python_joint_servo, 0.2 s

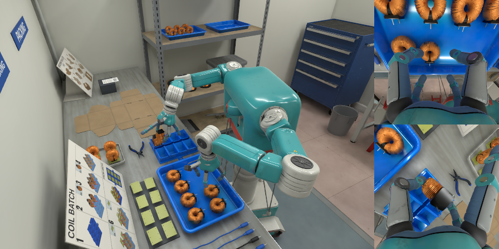R joints 94 9 -54 73 -119 93 -35, 517 103 935, 37 16 -91, 37 -93 -2, 55, tips 0 -35 123, 99 0 106, 0 34 123, -98 0 107. L joints 65 94 -51 128 -73 87 25, 344 349 898, -6 -7 -100, 90 -44 -2, 69, tips 0 41 123, 41 0 123, 0 -41 123, -41 0 123. Torso joints 326. Base. Camera 510 957 1604, -11 -81 -58, -99 15 -2
right.servo_j([1.634, 0.157, -0.947, 1.283, -2.074, 1.624, -0.605])
right.gripper.move(0.055)
right.move_thumb(0.000, -0.035, 0.123)
right.move_index(0.099, 0.000, 0.106)
right.move_middle(0.000, 0.034, 0.123)
right.move_ring(-0.098, 0.000, 0.107)
left.servo_j([1.129, 1.643, -0.885, 2.233, -1.272, 1.525, 0.433])
left.gripper.move(0.069)
left.move_thumb(0.000, 0.041, 0.123)
left.move_index(0.041, 0.000, 0.123)
left.move_middle(0.000, -0.041, 0.123)
left.move_ring(-0.041, 0.000, 0.123)
torso.move(0.326)
base.move(0.000, 0.000, 0.000)

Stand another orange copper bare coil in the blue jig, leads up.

right.servo_j([1.642, 0.125, -0.970, 1.239, -2.088, 1.651, -0.535])
right.gripper.move(0.040)
right.move_thumb(0.000, -0.010, 0.114)
right.move_index(0.100, 0.000, 0.104)
right.move_middle(0.000, 0.001, 0.108)
right.move_ring(-0.099, 0.000, 0.106)
left.servo_j([1.111, 1.679, -0.885, 2.294, -1.339, 1.517, 0.378])
